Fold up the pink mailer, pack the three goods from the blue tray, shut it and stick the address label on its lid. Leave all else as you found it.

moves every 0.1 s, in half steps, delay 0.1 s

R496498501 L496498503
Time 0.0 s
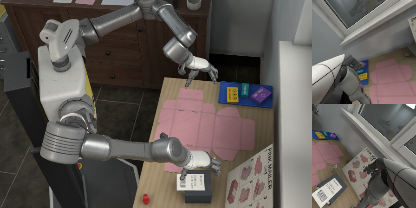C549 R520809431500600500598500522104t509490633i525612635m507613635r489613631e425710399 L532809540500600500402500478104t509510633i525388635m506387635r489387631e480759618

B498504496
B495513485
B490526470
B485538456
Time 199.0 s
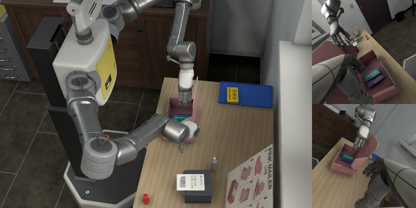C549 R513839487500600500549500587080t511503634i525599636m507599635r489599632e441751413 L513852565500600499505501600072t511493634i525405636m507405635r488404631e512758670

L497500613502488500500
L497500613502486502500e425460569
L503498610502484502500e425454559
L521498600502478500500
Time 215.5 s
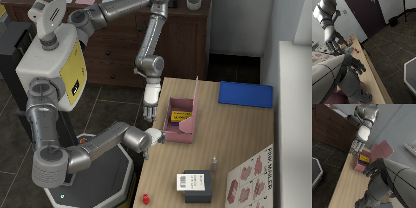C549 R476839479500600500550500587080t511503634i525599636m507599635r489599632e404750406 L473850538500600500514500599065t512490634i525408636m507409635r489408631e489760641

R508512554500528498500t501506500i500493500m500493500r500493500 L533486521498506492500t499507500i500493500m500492500r500492500
R509514570502534498500t502509500i500490500m500490500r500490500 L543482527498506490500
R508512574502536498500t502511500i500489500m500489500r500490500 L545482527498506490500
R510512572501536496500t502511500i500489500m500489500r500490500 L545484527498506490500m500499500
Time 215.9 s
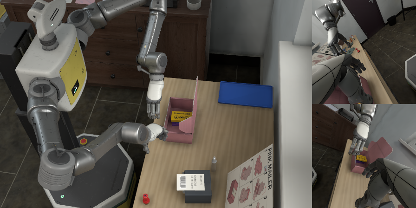C549 R478841490500600500566500576064t512510634i525591636m506590635r489591632e412760407 L481848542505600498517501598078t511496634i525402636m507401635r488401631e486753644

R510512572503536495500t502510500i500489500m500489500r500489500 L543484525498506490500
R510514572503536495500t502510500i500489500m500490500r500489500 L543482525498506490500
R510514574501536496500t501508500i500495500m500495500r500495500 L543482525498508490500
R510512572501536496500t500502500i500497500m500497500r500496500 L543484527498508490500
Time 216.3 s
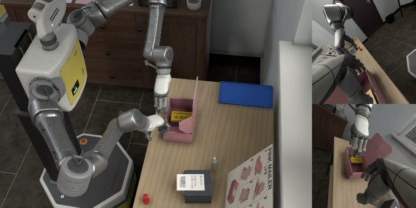C549 R481844504502600500583498556038t514522634i525577636m506577635r489578632e425776412 L491844547512599496522501598080t511497634i525401636m507401635r488400631e483743644

R511512569501536496500t500503500i500499500e578562556 L543484527498506490500
R510514565502536498500i500497500e575554561 L543484525500506490500
R514514561502536498500t501509498i500493498m500497499e573550568 L543482525500506490500
R514514554502536498500t500501500i501500500m500499500 L543482525498506490500
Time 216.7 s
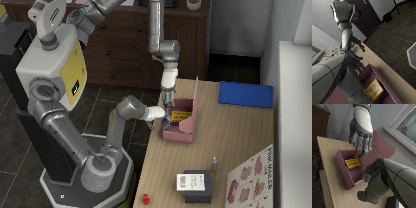C549 R483847518504600501594496533032t515526634i525574636m506575635r489575632e440788424 L500841552518598494527501596080t511497634i525401636m507401635r488400631e480729638

R515514548499534496500i500502500 L543482525498506490500
R518514545499534496500m500501501 L543482525500506490500e493476479
R518514543502536498500 L543484525500506490500e500506516
R519514541502536498500 L543486527498506490500e502522534
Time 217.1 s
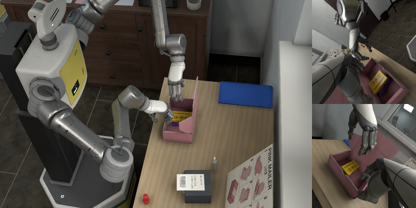C549 R487851528506600500600494508031t515527634i525574635m506574635r489575632e451797439 L510838557525596491532501595080t511497634i525401636m507401635r488400631e477723635

R518514537500532498500 L541486528498506492500e503522530
R509508523500520498500 L524490517
R502502508500508498500 L507494505500502498500
hold
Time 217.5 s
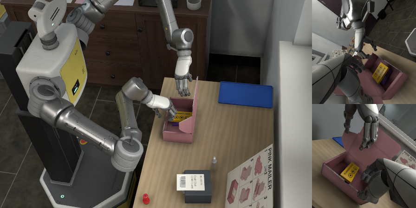C549 R491853534507600499599493489032t515527634i525575635m506575636r489575632e455801448 L517836562529595489535500594080t511497634i525401636m507401635r488400631e477725640

hold
hold
hold
hold
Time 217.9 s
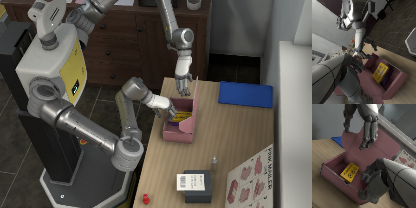C549 R491853534507600499599493488032t515527634i525575635m506575636r489575632e456802448 L517835562529595489535500594080t511497634i525401636m507401635r488400631e477726640

hold
hold
R500518498 L519488504500516498500e508516498
R500536500 L540480514500532500500e514522491
R500546500 L550486522502538502500e520524481
